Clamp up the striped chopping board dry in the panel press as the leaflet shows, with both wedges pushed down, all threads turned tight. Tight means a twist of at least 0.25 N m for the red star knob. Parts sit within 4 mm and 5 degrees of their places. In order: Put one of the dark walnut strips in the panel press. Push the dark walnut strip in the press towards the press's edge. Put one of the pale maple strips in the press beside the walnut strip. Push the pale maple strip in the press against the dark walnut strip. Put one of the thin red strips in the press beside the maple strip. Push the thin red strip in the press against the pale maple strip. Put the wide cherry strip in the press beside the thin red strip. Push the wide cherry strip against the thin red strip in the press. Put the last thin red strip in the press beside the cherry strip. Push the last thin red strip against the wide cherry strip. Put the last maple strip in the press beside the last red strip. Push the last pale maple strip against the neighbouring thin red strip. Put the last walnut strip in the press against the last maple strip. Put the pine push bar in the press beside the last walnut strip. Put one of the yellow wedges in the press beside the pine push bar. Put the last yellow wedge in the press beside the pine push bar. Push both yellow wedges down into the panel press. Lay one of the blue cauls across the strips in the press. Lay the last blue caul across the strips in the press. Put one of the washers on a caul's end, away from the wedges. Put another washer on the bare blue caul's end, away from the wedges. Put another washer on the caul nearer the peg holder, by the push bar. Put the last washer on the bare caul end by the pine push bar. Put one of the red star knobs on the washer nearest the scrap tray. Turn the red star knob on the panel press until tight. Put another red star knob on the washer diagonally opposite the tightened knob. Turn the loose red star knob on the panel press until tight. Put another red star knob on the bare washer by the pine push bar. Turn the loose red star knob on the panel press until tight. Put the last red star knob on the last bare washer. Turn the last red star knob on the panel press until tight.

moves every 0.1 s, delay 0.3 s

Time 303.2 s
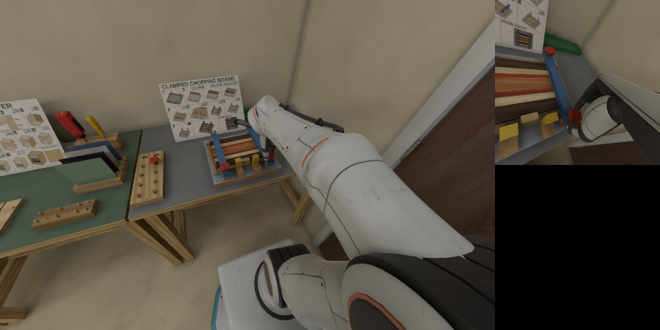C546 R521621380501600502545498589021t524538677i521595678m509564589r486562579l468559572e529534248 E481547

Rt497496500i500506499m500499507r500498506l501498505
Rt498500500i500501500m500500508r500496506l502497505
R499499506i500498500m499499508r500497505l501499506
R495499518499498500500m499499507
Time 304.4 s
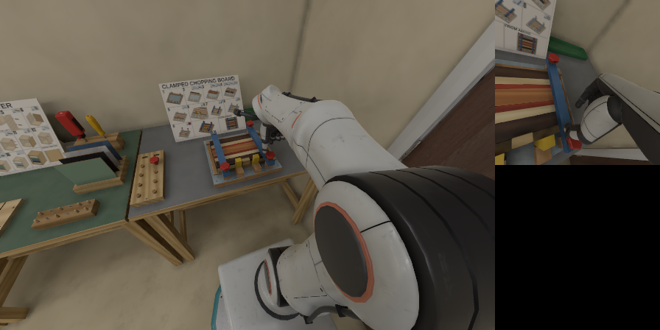C546 R522621394500600499538501593028t528533676i522602678m509562605r486557593l470556584e526532262 E481547

R502501476501496500500t494491502
R491501478500496499500t498488502
R483501484500496499500t502487502
R478501492500496500500t506488502
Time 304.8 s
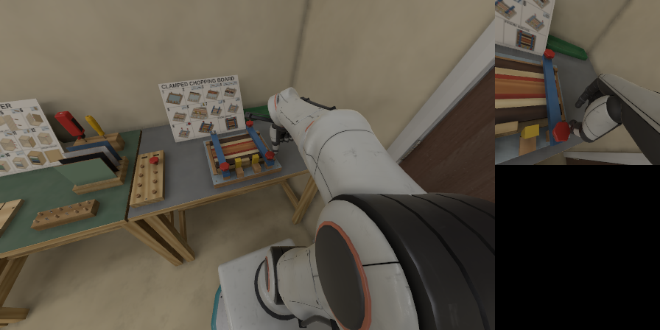C546 R529621390500600499532501595018t519543675i522602678m509562605r486557593l470556584e524532257 E481547

R477501501500496501500t510493502
R479501510499496501500t511499501
R485500517499496500500t510504500
R494500521500496500500t507508499
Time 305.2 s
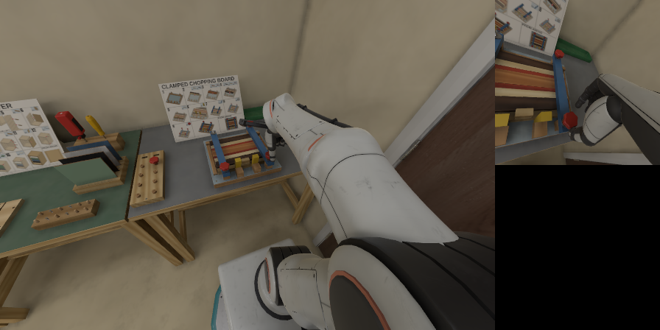C546 R522621384501600500525500597035t513526677i522601678m509562605r486557593l470556584e526534250 E481547

R503500521501496501500t504511499
R513499518501496501500t500512499
R521499510501496500500t497510499
R524500499501495500500t493507499
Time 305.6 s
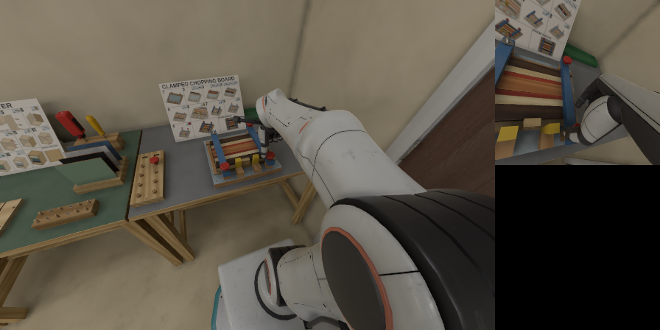C546 R517621390501600499520501598036t526524677i522601678m509562605r486557593l470556584e526532257 E481547

R521501487501495500500t491501499
R513501479501496500500t490495500
R502501476500496500500t492490501
R491502477500495500500t496486502
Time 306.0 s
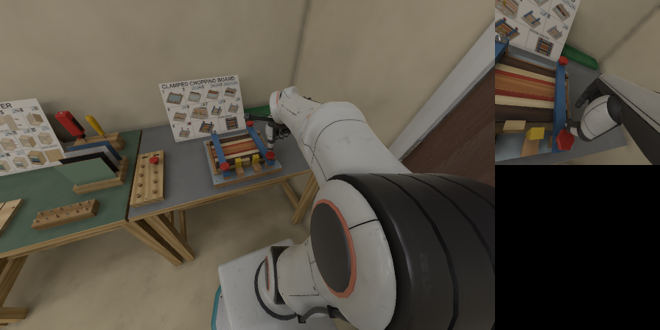C546 R525621394500600499513501599019t527542675i522601678m509562605r486557593l470556584e524532261 E481547

R484502482499496500500t501484503
R478501490499496500500t507486503
R476501500500496500500t511492502
R479501508500496501500t512500501
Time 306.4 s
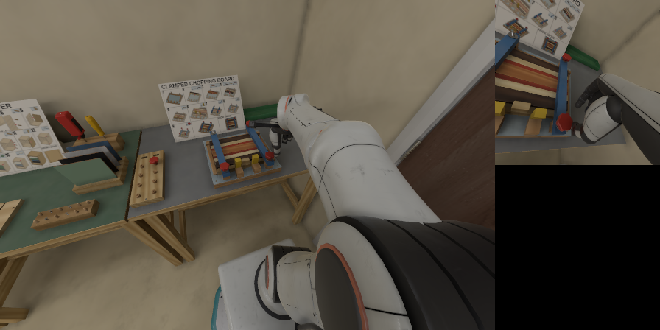C546 R525621385501600500507500600023t511538674i522601678m509562605r486557593l470556584e523533252 E481547

R484500516500496501500t510505500
R493500521500496501500t507509500
R503500522500496500500t503512500
R513500518500496500500t499513499
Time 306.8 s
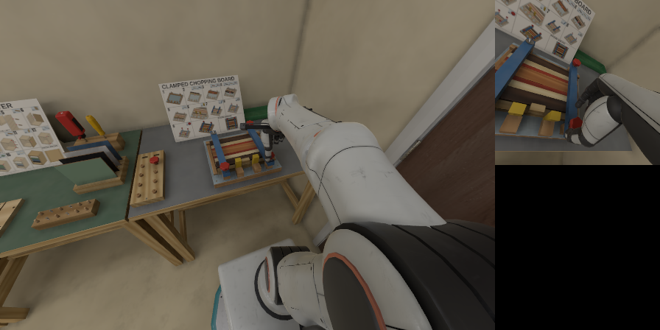C546 R516622386501600500501500600040t521521677i522601678m509562605r486557593l470556584e525533252 E481547

R520500510501496500500t494511499
R524500498501495500500t491505499
R521500488501495500500t489499500
R513501479501496501500t490493501
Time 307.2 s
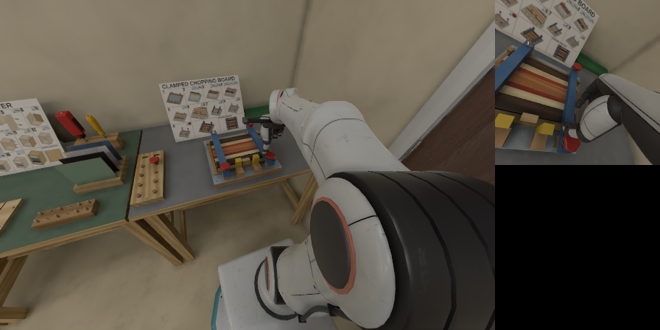C546 R518621394501600499495501600026t532535677i522601678m509562605r486557593l470556584e525532261 E481547

R502502476500496500500t493489501
R492502477500495500500t498486502
R484501482499496500500t502486502
R478501489499496500500t508489502
